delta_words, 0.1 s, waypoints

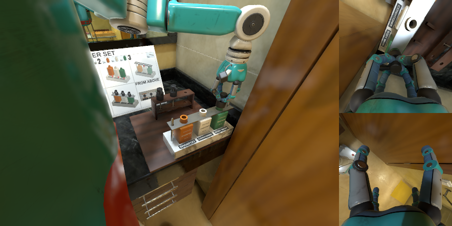R 368 -218 -372, 49 83 27, 47 1 -88, 126, tips 0 -73 123, 72 0 123, 0 72 123, -72 0 123. L 182 238 384, -4 100 2, -99 -3 -14, 8, tips 0 11 120, 9 0 119, 0 -11 119, -11 0 120. Base. Head 58 38. Camera 407, 0 62 79, 100 0 0

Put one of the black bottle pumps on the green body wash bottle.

R right 0 L left 1 down 5 near 1 tipaway 0 close 8t500496499i492503495m500506497r505504498 B500500500
